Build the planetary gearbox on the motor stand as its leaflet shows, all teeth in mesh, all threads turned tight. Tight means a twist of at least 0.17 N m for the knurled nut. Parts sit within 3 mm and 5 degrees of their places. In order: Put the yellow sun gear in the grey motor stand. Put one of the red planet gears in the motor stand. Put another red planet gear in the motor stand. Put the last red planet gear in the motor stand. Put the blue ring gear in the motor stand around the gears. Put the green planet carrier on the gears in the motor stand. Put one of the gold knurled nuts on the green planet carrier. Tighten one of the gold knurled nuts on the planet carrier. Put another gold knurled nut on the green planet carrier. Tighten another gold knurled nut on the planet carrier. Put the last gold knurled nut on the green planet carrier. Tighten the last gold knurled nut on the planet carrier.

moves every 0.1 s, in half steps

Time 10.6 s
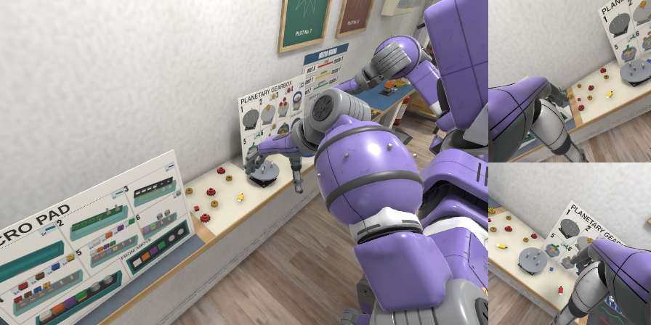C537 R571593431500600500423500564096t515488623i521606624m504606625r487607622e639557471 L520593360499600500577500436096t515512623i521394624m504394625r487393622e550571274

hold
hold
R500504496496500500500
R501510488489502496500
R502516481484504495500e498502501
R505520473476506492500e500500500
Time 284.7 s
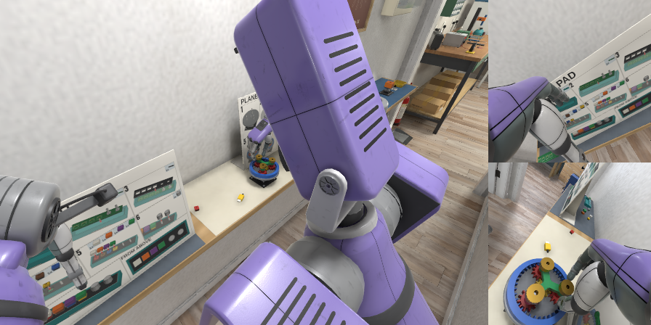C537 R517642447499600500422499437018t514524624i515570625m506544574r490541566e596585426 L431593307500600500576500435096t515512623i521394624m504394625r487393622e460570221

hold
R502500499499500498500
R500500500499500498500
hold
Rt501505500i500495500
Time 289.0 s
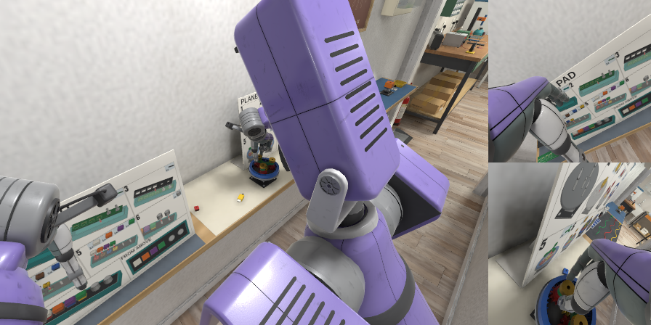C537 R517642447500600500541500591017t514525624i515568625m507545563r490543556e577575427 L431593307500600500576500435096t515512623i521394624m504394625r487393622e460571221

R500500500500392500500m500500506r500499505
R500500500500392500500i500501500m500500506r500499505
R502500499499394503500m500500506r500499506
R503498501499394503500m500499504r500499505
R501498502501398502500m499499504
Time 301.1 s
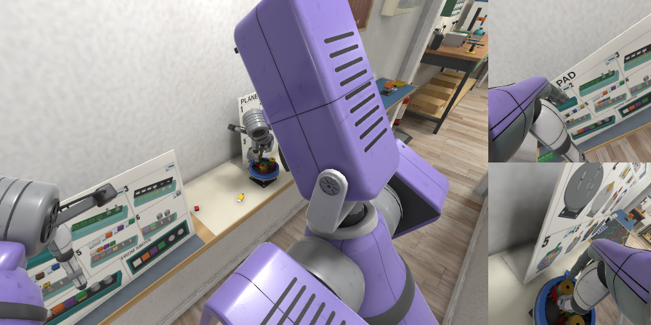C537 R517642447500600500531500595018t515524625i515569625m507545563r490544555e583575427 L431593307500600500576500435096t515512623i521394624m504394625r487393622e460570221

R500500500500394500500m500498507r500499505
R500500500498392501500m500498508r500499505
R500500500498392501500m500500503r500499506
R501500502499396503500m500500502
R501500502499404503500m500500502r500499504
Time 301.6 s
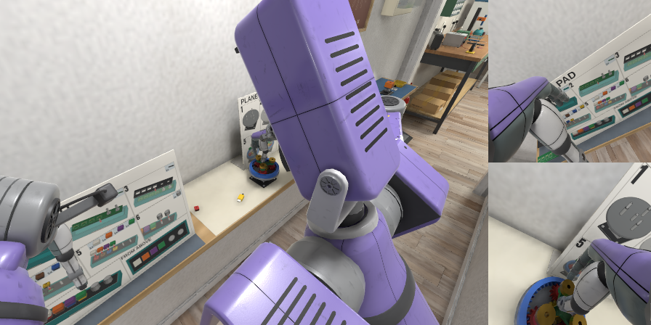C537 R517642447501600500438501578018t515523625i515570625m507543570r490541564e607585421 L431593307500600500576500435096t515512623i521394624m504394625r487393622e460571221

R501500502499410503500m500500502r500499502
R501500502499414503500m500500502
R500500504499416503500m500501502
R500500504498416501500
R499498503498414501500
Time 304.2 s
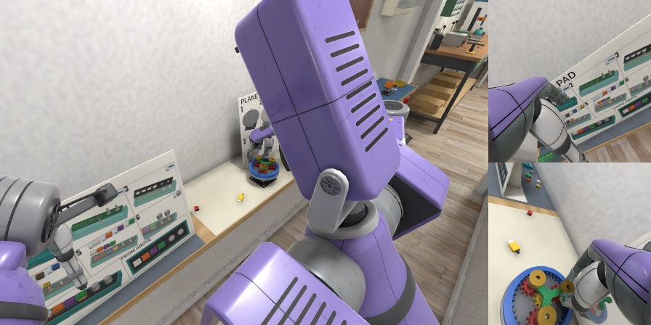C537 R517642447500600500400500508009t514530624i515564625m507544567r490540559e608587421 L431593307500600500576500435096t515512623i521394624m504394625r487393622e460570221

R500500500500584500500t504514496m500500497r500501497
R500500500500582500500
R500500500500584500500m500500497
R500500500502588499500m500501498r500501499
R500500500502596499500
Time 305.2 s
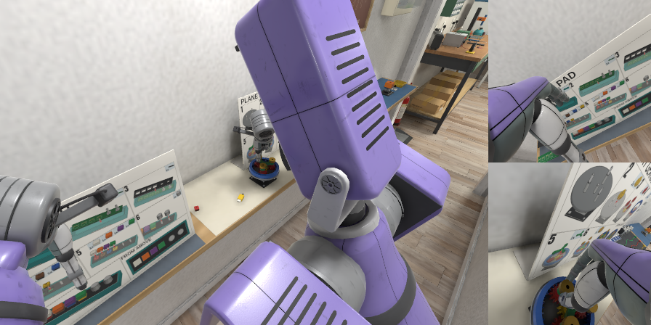C537 R517642447499600499533501594010t515530624i515564625m507545563r490543556e587581427 L431593307499600500576500435096t515512623i521394624m504394625r487393622e460570221

R501500502501616497500e397486508
R500502500499616498500e404484500
R500500500498606496500e416474492 Le500502500
R500500500500568496500
hold
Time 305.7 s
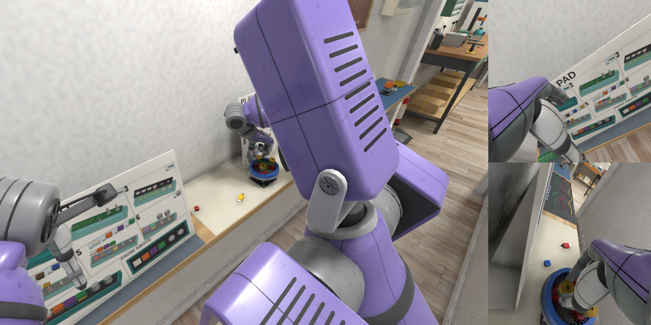C537 R517642447500600500592500539010t514529624i515563625m507545563r490543556e565576427 L431594307500600500576500435096t515512623i521394624m504394625r487393622e460570221

hold
R501500502
Rt503511497i501491497
R501500502500496500500t501504499i500497499
R501500502500486500500t500499500i500501500
R500500500500470500500t500499500i500501500
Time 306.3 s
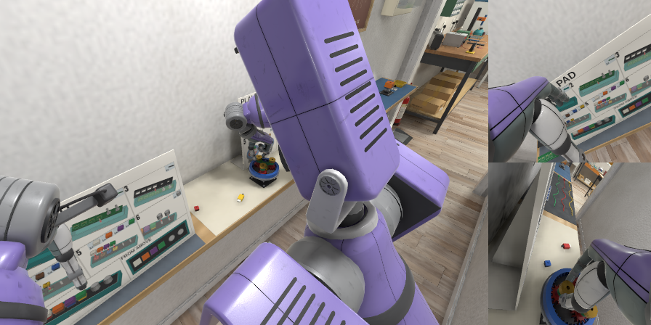C537 R517642447500600500590500543012t514528624i515564625m507545563r490543556e565576427 L431593307500600500576500435096t515512623i521394624m504394625r487393622e460570221

R500500500500452500500t500499500i500502500e527490500
R500500500498428501500t500498500i500502500
R502500499498406501500t500496500i500504500e569492499
R502500499500396500500i500503500
R499500498500392500500m500499502r500499502
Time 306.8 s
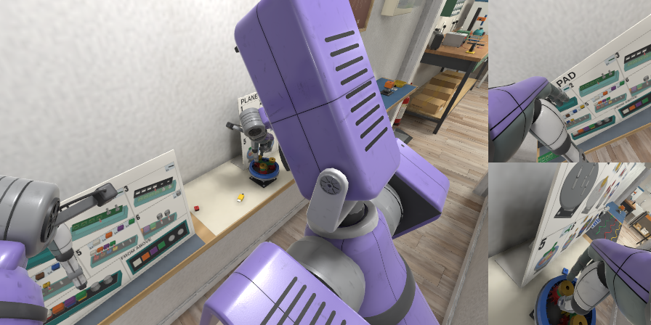C537 R517642447500600500550500587017t514525625i515568625m507545563r490543556e580575427 L431593307500600500576500435096t515512623i521394624m504394625r487393622e460570221

R499500498500392500500m500499506r500499505
R500500500499392503500t501500500r500499506
R501500502499392503500i500501500m499500506r500499505
R501500502501394502500m499500506r500499505
R500500500501402502500m500500502r500499504
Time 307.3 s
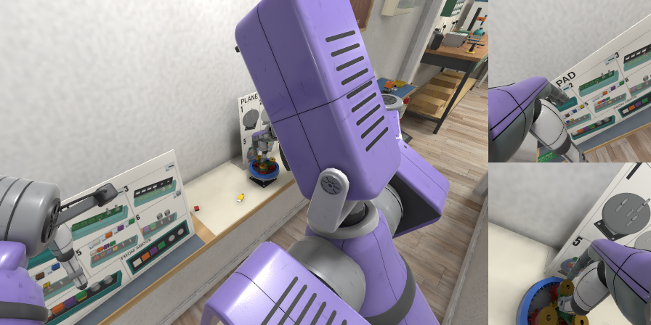C537 R517642447501600500445501584019t515523624i515570625m506543571r490541563e606584422 L431593307500600500576500435096t515512623i521394624m504394625r487393622e460570221

R500500500499408503500m500500502r500499503
R501500502498412501500m500500502
R502498504498416501500r500500501
R499498503498418501500
R499500503498416501500
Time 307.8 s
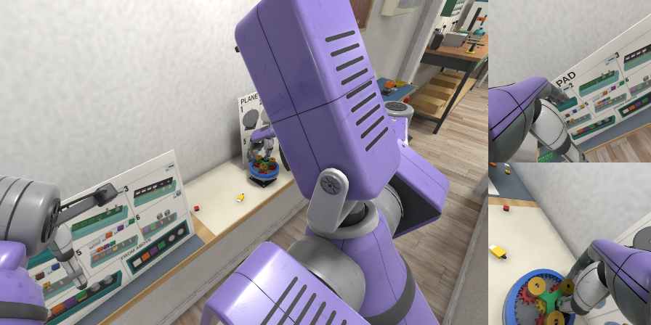C537 R518642447501600500402501518019t515523624i515570625m506543574r490540566e610587420 L431593307500600500576500435096t515512623i521394624m504394625r487393622e460570221

R498500501499412503500
R498500501499404503500
R498500501500398500500
R497498499500420500500
R497500499498464501500
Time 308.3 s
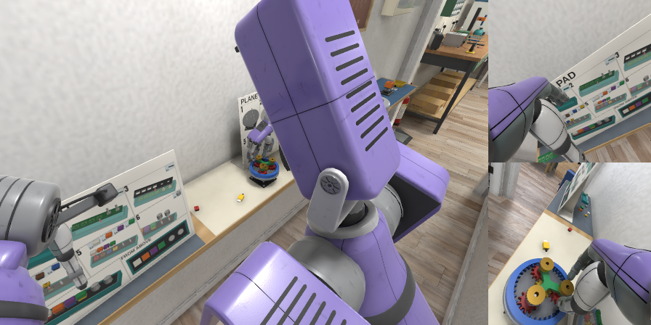C537 R517642447500600500420500440019t515523624i515570625m506543574r490540566e596585426 L431593307500600500576500435096t515512623i521394624m504394625r487393622e460570221

hold
hold
Rt500501500
R500500500t500506500i500496500
hold
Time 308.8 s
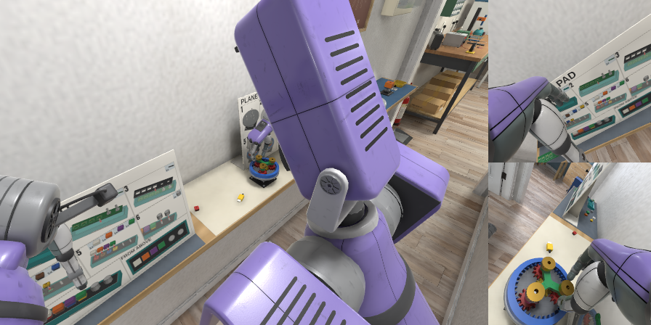C537 R517642447500600500422499437015t515526625i515569625m506543574r490540566e594585426 L431593307500600500576500435096t515512623i521394624m504394625r487393622e460570221

Rt500505500i500496500
Rt500505500i500495500
Rt500499500
Rt500499500i500498500
Rt501506498i501495498m500500499r500500499
Rt501513497i501490497m500500497r500500497
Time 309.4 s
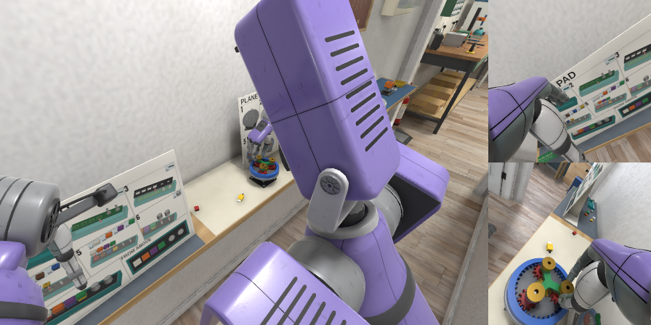C537 R517642447500600500422499437011t515528624i516565625m506543574r490540566e594585426 L431593307500600500576500435096t515512623i521394624m504394625r487393622e460570221

Rt502516496i502486496
Rt501515496m500500497r500500497
R500500500502528499500m500500497r500500497
R503500501501576497500m500500497e564500480
R503500501500598500500m500500497r500500497
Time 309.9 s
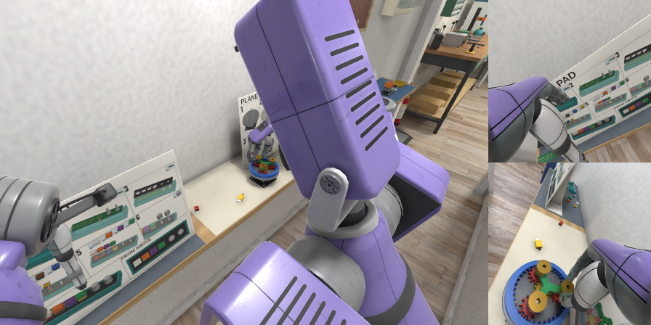C537 R517642447501600500405501468009t514530624i516564625m506543569r490540561e600585424 L431593307500600500576500435096t515512623i521394624m504394625r487393622e460570221

R503500501499596503500
R503500501501588502500m500500497r500501497
R500500500500584500500
R500500500500582500500t503513496m500500497r500501498
R500500500500584500500
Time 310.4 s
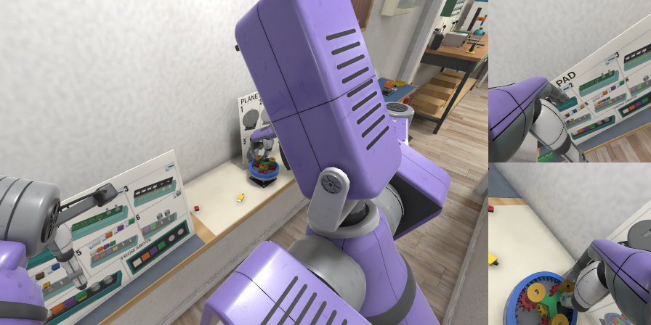C537 R517642447501600499411501545009t515530624i516565625m507543565r490542557e611587419 L431593307500600500576500435096t515512623i521394624m504394625r487393622e460570221

R500500500500588500500m500501498r500501498
R500500500500590500500
R500502500500600500500
R500502500500610500500e418476534
R500500500501614497500
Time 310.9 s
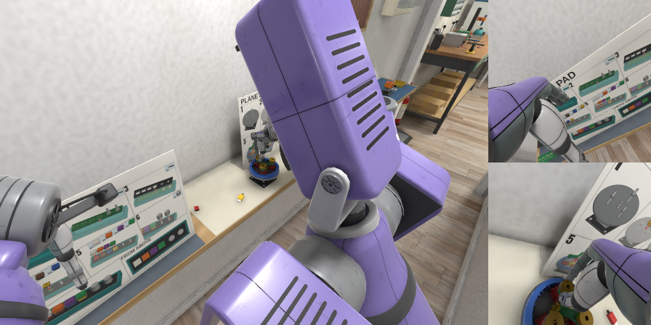C537 R517642447499600499482500598009t515530624i516564625m507544563r490542556e601585424 L431593307500600500576500435096t515512623i521394624m504394625r487393622e460570221

R501500502500616496500e384466528
R500502500499616498500
R500500500501618497500e392482511
R502500499498618496500e397488504
R502500499498616496500e409476496
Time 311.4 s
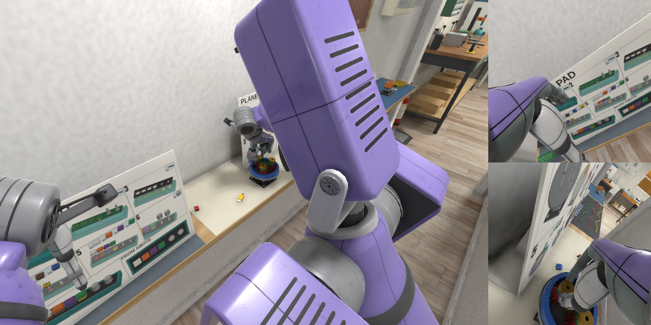C537 R517643447499600500577501564010t515529624i516563625m507544563r490542556e573579428 L431594307500600500576500435096t515512623i521394624m504394625r487393622e460570221

R500500500499588498500e434474492 Le502498499
R500500500499542498500
R502500499499510498500
hold
Ri502488496m500501499r500501500
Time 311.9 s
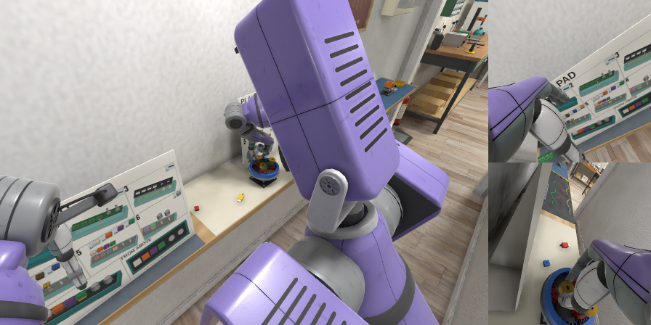C537 R517643447500600500592500538010t515529624i516563625m507544563r490542556e565576427 L431593307500600500576500435096t515512623i521394624m504394625r487393622e460570221

R500500500500496500500t501507498i501494498
R500500500500490500500t500499500i499500500m500499500r500499500
R501500502498478501500i500501500m500499501r500499500
R501500502498462501500t500498500i500502500
R500500500500438500500t500498500i501502500
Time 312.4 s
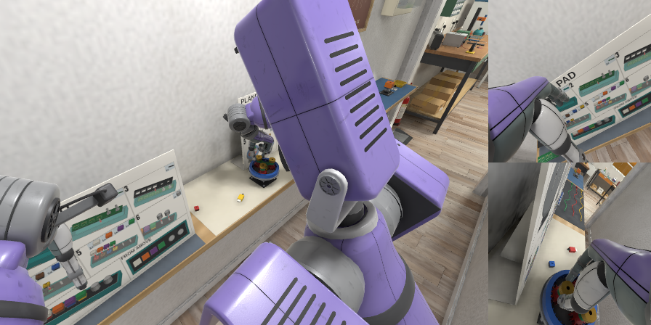C537 R517643447500600500585500553013t515527624i516565625m507544563r490542556e567576427 L431593307500600500576500435096t515512623i521394624m504394625r487393622e460570221

R502500499500412500500t500497500i500503500e560488499
R502500499500398500500i500503500
R499500498501396502500m500499504r500499504
R499500498501394502500m500500506r500499505
R500500500500394500500i500501500m500499507r500500507
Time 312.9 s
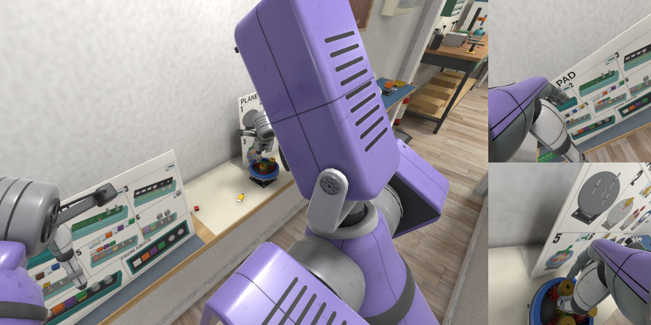C537 R517643447500600500500500600017t515524624i516569625m507543568r490541560e588577426 L431593307500600500576500435096t515512623i521394624m504394625r487393622e460570221

R502500499500396500500i499501500m500500506r500499506
R502500499499396503500m500500505r500499505
R501500502499396503500m500500502
R502500504499404503500m500500502
R501500502498406501500r500500501
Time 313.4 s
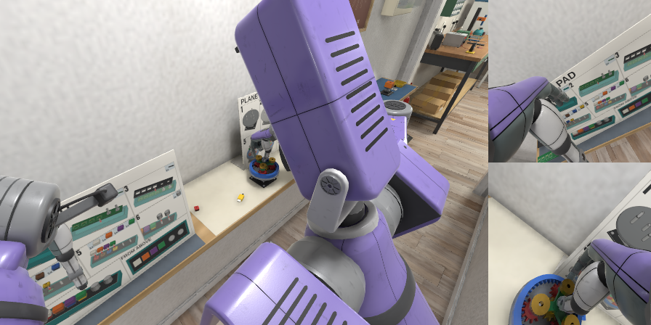C537 R518643447501600500419501559018t515524624i515570625m507543574r490540565e610586420 L431593307500600500576500435096t515512623i521394624m504394625r487393622e460570221

R501500502498412501500
R499500503499416503500
R499500503499416503500
R499498503498416501500
R498498501498426501500
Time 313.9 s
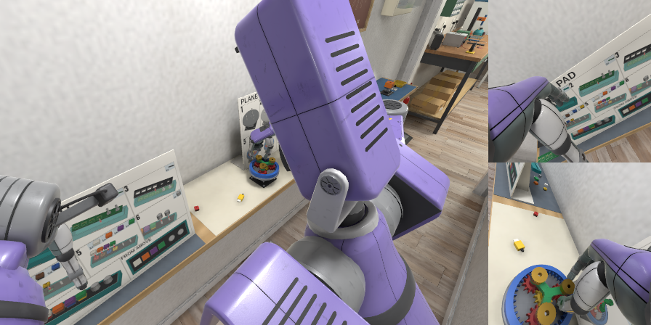C537 R518642447500600500401500486018t515524624i515570625m507543574r490540566e608586421 L431593307499600500576500435096t515512623i521394624m504394625r487393622e460570221

R498498501499460503500
R498500501501488502500
hold
hold
R500500500t500505500i500496500
hold
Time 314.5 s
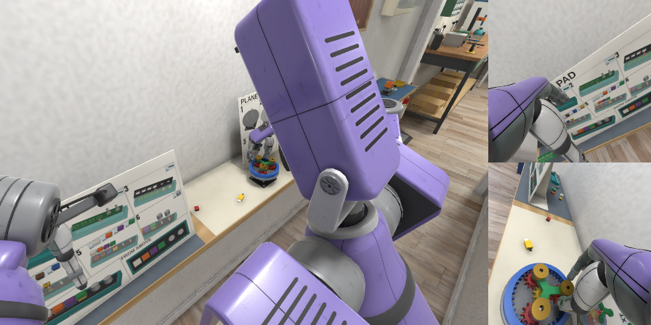C537 R517642447499600500403499475017t515524624i515569625m507543574r490540566e605586422 L431593307500600500576500435096t515512623i521394624m504394625r487393622e460570221

Rt500505500i500495500
Rt499505500i500495500
Rt499500500i500495500
Rt500505499i501495499r500500499
Rt501512496i502489496m500500497r500500497
Rt502518494i503484494
R502500499499514498500m500500497r500500497
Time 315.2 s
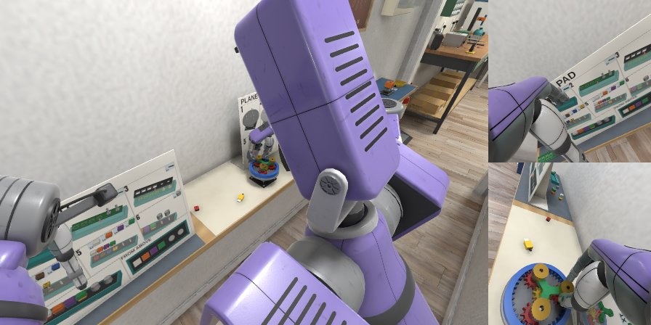C537 R517642447499600500403499475009t515530624i515564625m507543572r490540564e605586422 L431593307500600500576500435096t515512623i521394624m504394625r487393622e460570221

R502500499499546498500t501517495i502484495m500500497r500500497
R500500500500574500500i502483495m500500497
R500500500500584500500t502516495m500500497r500500497
R500500500500584500500t503516495m500500497r500500497
R501500502500586500500
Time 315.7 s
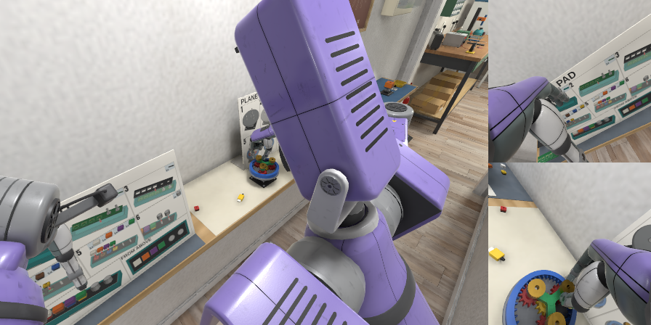C537 R517643447501600499406501535008t514531624i515564625m507543568r490540559e611588419 L431593307500600500576500435096t515512623i521394624m504394625r487393622e460570221

R501500502500590500500m500500497r500501497
R501500502500594500500
R501500502503580501500m500500497
R500500500503546501500m500501498r500501499
hold
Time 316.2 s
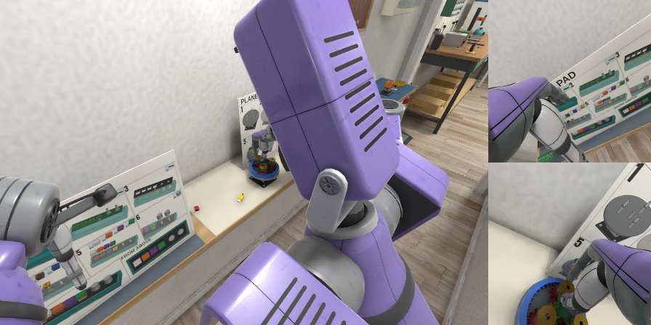C537 R517643447500600500450499587009t512530624i515564625m507543564r490541556e606586422 L431593307500600500576500435096t515512623i521394624m504394625r487393622e460570221

R503500501t507517495m500501499r499502499
hold
R503500501499498498500t504510497i501490497
R500500500500492500500t499502500i500498500r501499501
R499500498498482501500t498499500i500501500
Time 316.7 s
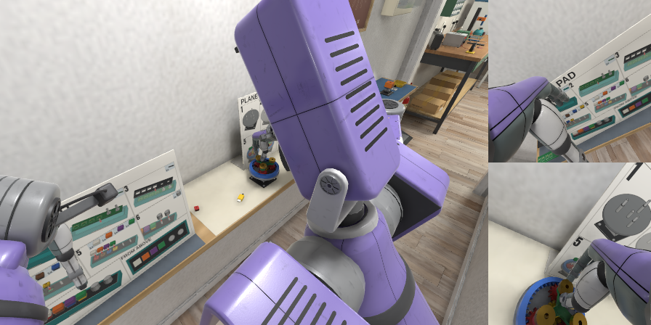C537 R518643447500600500448500586010t513529624i515564625m507544563r490543556e606586422 L431593307500600500576500435096t515512623i521394624m504394625r487393622e460570221

R499500498498466501500t498499500i500502500
R499500498500452500500t499498500i500502500
R499500498500444500500t500497500
R500500500500440500500t500497500i500503500
R500500500500436500500
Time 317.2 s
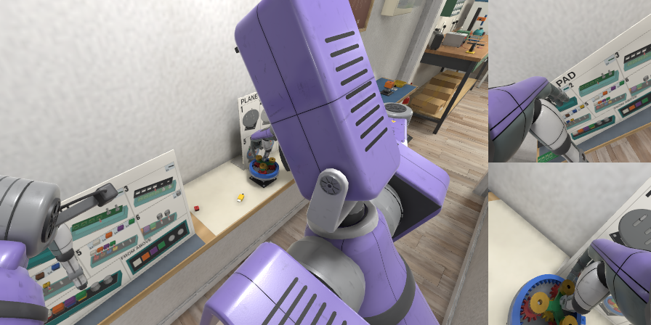C537 R517643447500600500417501556015t512526624i515568626m507544563r490542556e611588419 L431593307500600500576500435096t515512623i521394624m504394625r487393622e460570221

R500498500501446502500t501498500m500499503r500499502
R498498501501470502500t502499500m500499506r500499505
Rt502499500m499500507r500499505
Rt502499500m499500506r500499506
Rm500500502r500499505
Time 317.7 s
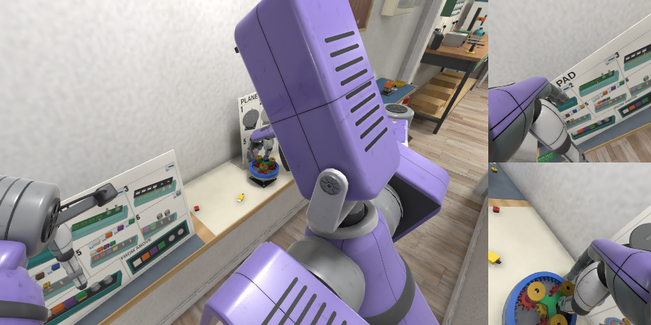C537 R517642447500600500406500533018t514524624i515570626m506544570r491541562e612588419 L431593307500600500576500435096t515512623i521394624m504394625r487393622e460570221

Rt501505500i500495500m500500505
Rt501505500i500494500m500500504
Ri500494500
Rt500504500i500494500
Ri500495499
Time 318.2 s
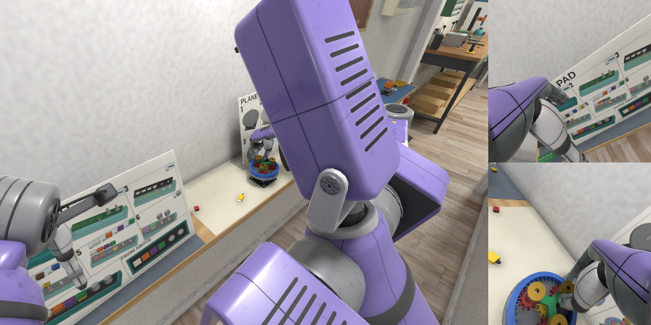C537 R517642447500600500406500533011t515528625i515565626m506543574r491540565e612588419 L431593307500600500576500435096t515512623i521394624m504394625r487393622e460570221

Rt502517495i503482494m500500498r499500499
Rt504530488i506470486m500500497r500500497
Rt504536483i507465482m500500497
R502500499500510500500m500500497r500500497
R503500501500534500500t504536483i507465482m500500497r500500497
R504500503499556498500t504530488i506469486m500500497
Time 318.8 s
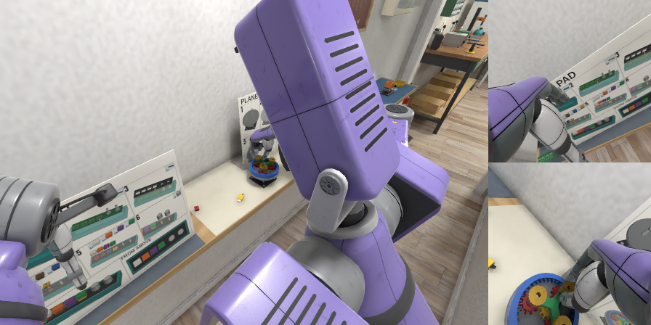C537 R517643447500600500412500548008t513531624i516563625m506544570r490540561e612589419 L431593307500600500576500435096t515512623i521394624m504394625r487393622e460570221

R504500503499564498500t505529489i505470487m500500497r500500497
R504500503500564500500t507532486i506467484m500500497r500501497e481488512
R506500504500566500500t510536484i507464482m500500497
R508500503502558499500m500500497r500501498
R508500503502532499500t512535484m500500497r500501498
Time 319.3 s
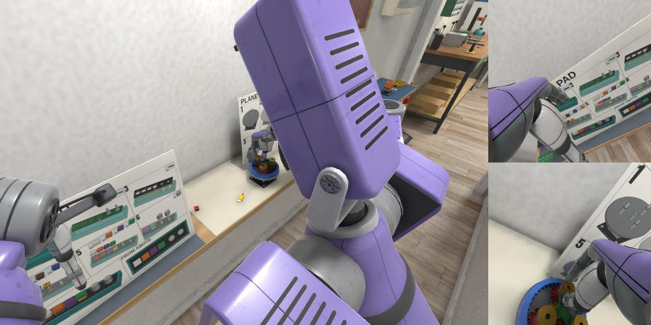C537 R517642447499600500448499586007t509531623i517563625m507544565r490541557e607587421 L430594307500600500576500435096t515512623i521394624m504394625r487393622e460570221

hold
hold
Rt514536484m500501499r499501499
R508500503499500498500t509523492i503477491r500501500
R507500501499496498500t501504499i500496499m500500501r500500501
R505500502499484498500t499499500i499501500m500499501r501499501
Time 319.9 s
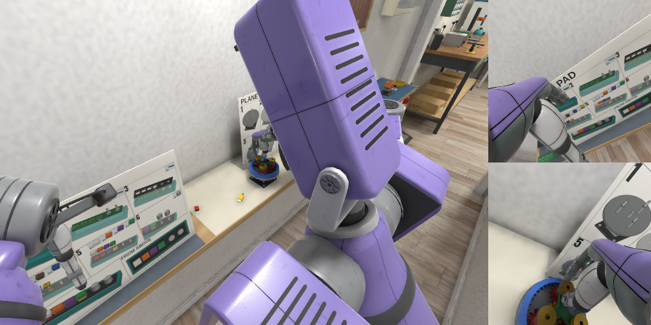C537 R517642447499600500448499586008t511531624i520563626m507544563r490543556e606587421 L431593307500600500576500435096t515512623i521394624m504394625r487393622e460570221

R503500501499466498500t499498500i498501500r500499500
R503500501499452498500t499498500i499501500
R502500499500442500500t499498499i499501499
R499502498500438500500t501494500i498505499m500500503r500499503
R497500499500438500500t503495500i498505499m500500506r500499505
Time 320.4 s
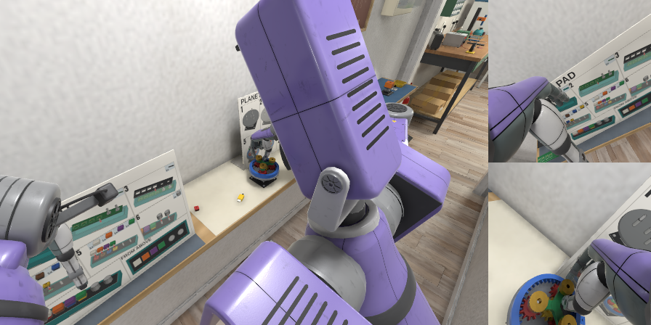C537 R518643447500600500417500555014t509527623i516568625m507543565r490541557e611588419 L431593307500600500576500435096t515512623i521394624m504394625r487393622e460570221

R497498499501448502500t504497501m500500506r500499505
R500498500501470502500t504499501i499500500m500500506r500499506
R500500500m500500504r500500505
Rr500500504
Rt501500500m500500502
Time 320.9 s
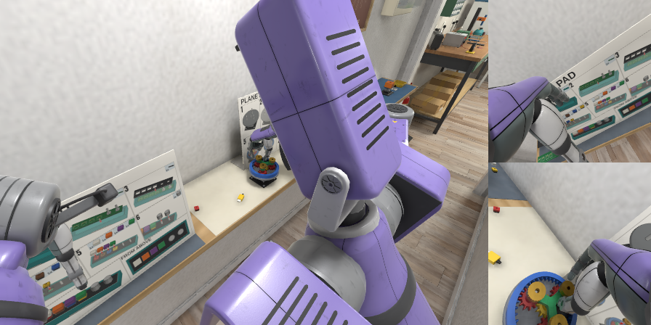C537 R517642447500600500406500533018t514523624i515571625m507543573r490540565e612588419 L431593307500600500576500435096t515512623i521394624m504394625r487393622e460570221

hold
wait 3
Rt500505500i500496500
hold
Rt500505500i500495500
Rt500505500i500495500
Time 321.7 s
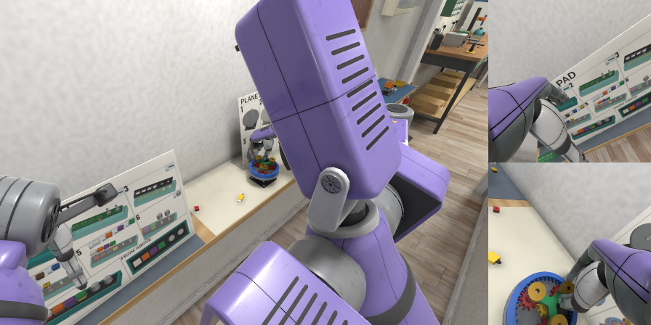C537 R517642447500600500406500533012t515528625i515566625m507543574r490540566e612588419 L431593307500600500576500435096t515512623i521394624m504394625r487393622e460570221

Rt500499500i500495500
Rt500501500i500499500
Rt501512496i502489496m500500499r500500499
Rt503527490i504476490m500500497r500500497
Rt505538483i507466483
Rm500500497r500500497
R498500501500510500500m500500497r500500497
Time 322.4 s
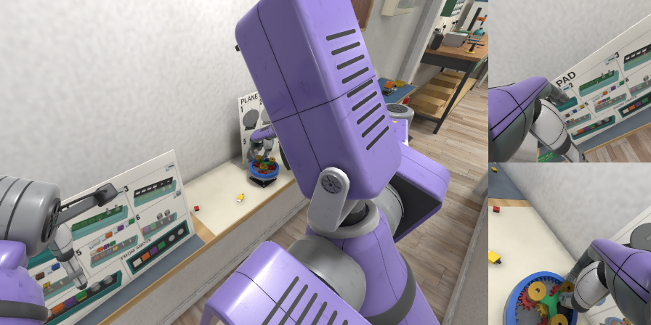C537 R517643447500600500406500533008t515530624i515563625m507543571r490540563e612588419 L431593307500600500576500435096t515512623i521394624m504394625r487393622e460570221

R501500502500534500500m500500497
R501500502500554500500m500500497r500500497
R502500504500562500500
R504500504500566500500m500500497r500501497
R508500507499566498500
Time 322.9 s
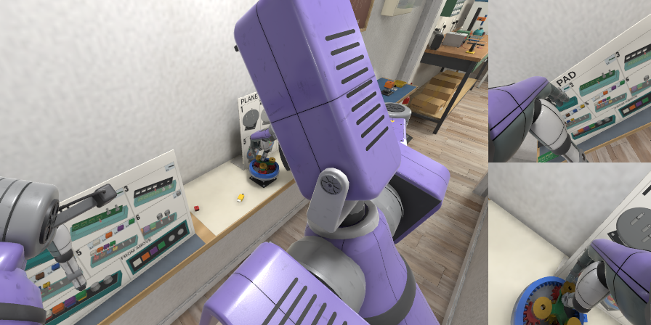C537 R517643446499600500430500571007t509531624i516563625m507543567r490540559e609588420 L431593307500600500576500435096t515512623i521394624m504394625r487393622e460570221

R508500507499558498500t512535484m500500497r500501498
R510500506502534499500
Rt515536483m500501498r500501499
hold
Rt516536483r500501499
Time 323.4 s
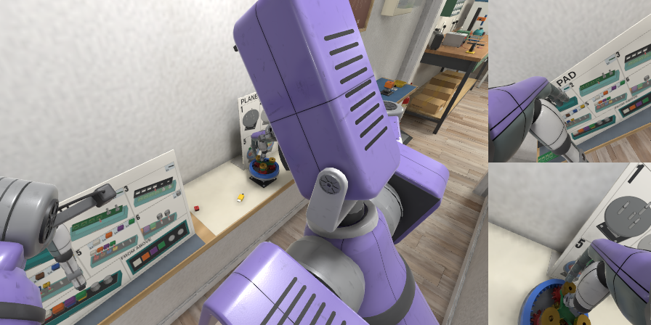C537 R516642446499600500450499586007t507531623i517562625m507544564r490542557e606588422 L430594307500600500576500435096t515512623i521394624m504394625r487393622e460570221

R510500506t510523492i502480492
R508500507t501504499i500496499r500499500
R507500505t499499500i500501500r500499501
R506500504499502498500t499499500i500501500
Rt498499500i500501500
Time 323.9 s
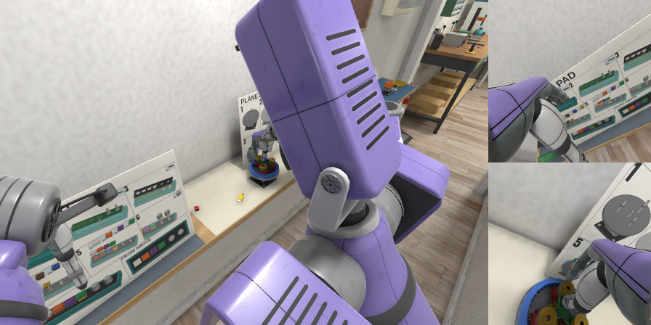C537 R517642447499600500451500587011t508529624i517565625m507544563r490541557e606588422 L431593307500600500576500435096t515512623i521394624m504394625r487393622e460570221

Rt499498500i500501500
Rt502492500i500507500m500499504r500499503
Rt505493500i499509500m500499507r500499505
Rt506496500i499507500m500499507r500499506
R498492501t505499500i499501500m499500506r500500506
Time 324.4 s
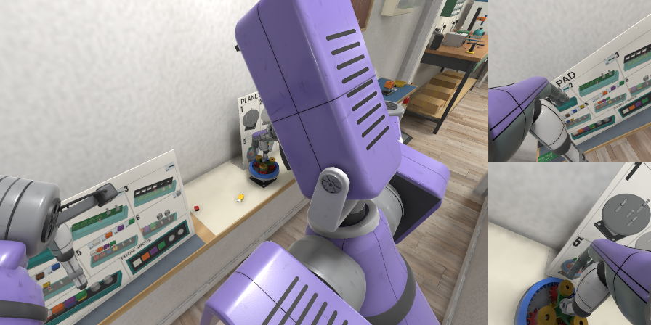C537 R517642447500600500451500587021t511522624i516573625m507543569r490540561e606588422 L431593307500600500576500435096t515512623i521394624m504394625r487393622e460570221

R498474501i499498500m499500504r500500504
R500452500
R502430499m500500502r500500501
R506416504r500500501e503476496 Le500500500
R523416511t501500501
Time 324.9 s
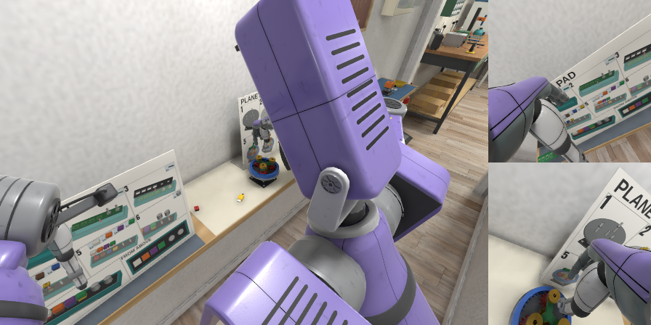C537 R518628447500600500451500587021t514522624i515572625m506543574r490540566e606584422 L431593307500600500576500435096t515512623i521394624m504394625r487393622e460570221

R548432521
R580462536
R601486546
R609498549
R606502548
